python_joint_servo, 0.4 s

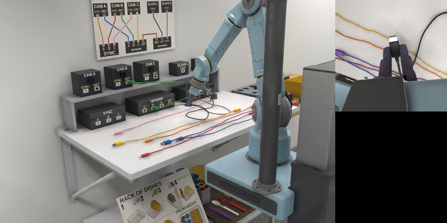R joints 42 23 41 129 -3 17 -44, 490 -5 960, 33 23 -92, 56 -83 -1, 15. Torso joints 504. Base. Camera -604 1014 1401, 74 -60 -30, -64 -77 -4
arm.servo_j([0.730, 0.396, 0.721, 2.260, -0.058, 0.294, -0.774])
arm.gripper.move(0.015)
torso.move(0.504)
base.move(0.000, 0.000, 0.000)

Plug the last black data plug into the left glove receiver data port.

arm.servo_j([0.949, 0.348, 0.723, 2.188, -0.018, 0.392, -0.808])
arm.gripper.move(0.000)
base.move(0.000, 0.000, -0.001)
